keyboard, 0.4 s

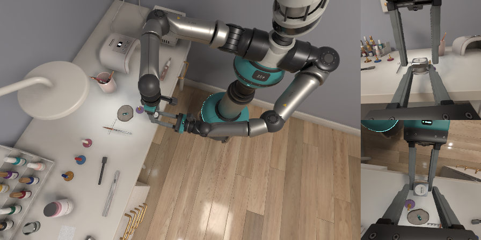R -76 705 297, 0 100 -1, -26 -1 -97, 53. L -75 733 297, -97 1 25, 25 1 97, 33. Camera 785, 5 93 36, 100 -5 0

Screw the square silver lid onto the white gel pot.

R> x9 L> x33
